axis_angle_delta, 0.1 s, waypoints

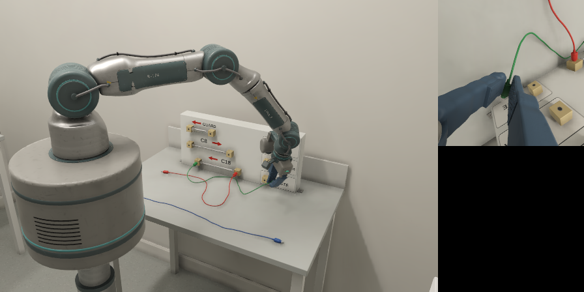R 403 -577 885, 33 15 -93, 84 40 36, 10. Base. Camera -914 -456 1615, 91 6 -41, 7 -100 2

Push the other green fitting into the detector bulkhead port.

position: 0.6 2.1 1.2; rotation: 0.00 0.00 1.00 16.6; gripper: 0.6
base: 0.0 0.0 0.0
